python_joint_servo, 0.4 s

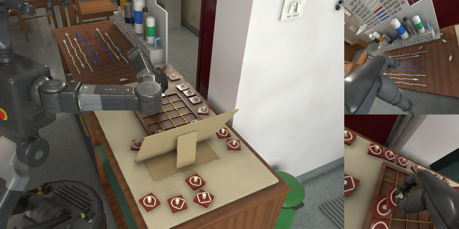R joints 96 62 -85 110 58 -95 96, 509 -348 107, -3 8 -100, 64 -76 -8, 4, tips 15 37 124, 24 56 125, 6 57 125, -10 42 56, -22 42 52. L joints 118 38 -55 98 79 -115 54, 468 185 413, 0 0 -100, -100 0 0, 96, tips 15 12 123, 21 -106 124, 4 -106 125, -13 -107 122, -28 -104 102. Torso joints 205. Base. Camera -521 -1042 926, 68 40 -61, 52 -86 1
right.servo_j([1.672, 1.089, -1.492, 1.927, 1.012, -1.666, 1.681])
right.gripper.move(0.004)
right.move_thumb(0.015, 0.037, 0.124)
right.move_index(0.024, 0.056, 0.125)
right.move_middle(0.006, 0.057, 0.125)
right.move_ring(-0.010, 0.042, 0.056)
right.move_little(-0.022, 0.042, 0.052)
left.servo_j([2.052, 0.663, -0.960, 1.716, 1.384, -2.014, 0.941])
left.gripper.move(0.096)
left.move_thumb(0.015, 0.012, 0.123)
left.move_index(0.021, -0.106, 0.124)
left.move_middle(0.004, -0.106, 0.125)
left.move_ring(-0.013, -0.107, 0.122)
left.move_little(-0.028, -0.104, 0.102)
torso.move(0.205)
base.move(0.000, 0.000, 0.000)

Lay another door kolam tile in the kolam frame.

right.servo_j([1.599, 1.180, -1.490, 2.024, 1.015, -1.732, 1.908])
right.gripper.move(0.000)
right.move_thumb(0.017, 0.051, 0.119)
right.move_index(0.022, 0.048, 0.122)
right.move_middle(0.006, 0.051, 0.122)
right.move_ring(-0.011, 0.042, 0.056)
right.move_little(-0.021, 0.042, 0.052)
left.servo_j([2.051, 0.662, -0.961, 1.714, 1.382, -2.013, 0.939])
